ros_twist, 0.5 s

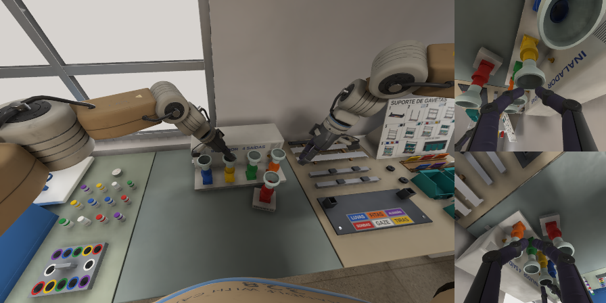R 411 -308 221, 13 18 -98, -81 59 0, 5, tips 0 -11 146, 0 10 147. L 497 -71 188, 21 -50 -84, 92 39 0, 17, tips 0 16 146, 0 -18 147. Base. Head -7 45. Camera 99 -12 611, 69 -8 -72, -12 -99 0

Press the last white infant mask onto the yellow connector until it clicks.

right_twist: {linear: {x: 0.000, y: 0.000, z: 0.000}, angular: {x: 0.00, y: 0.00, z: 0.00}}
right_gripper: {position: 0.004}
right_thumb: {thumb_x: 0.000, thumb_y: 0.000, thumb_z: 0.000}
right_index: {index_x: 0.000, index_y: 0.000, index_z: 0.000}
left_twist: {linear: {x: 0.000, y: 0.000, z: 0.000}, angular: {x: 0.00, y: 0.00, z: 0.00}}
left_gripper: {position: 0.000}
left_thumb: {thumb_x: 0.000, thumb_y: -0.021, thumb_z: -0.006}
left_index: {index_x: 0.000, index_y: 0.026, index_z: -0.008}
cmd_vel: {linear: {x: 0.000, y: 0.000}, angular: {z: 0.000}}
head: {pan: 0.00, tilt: 0.00}
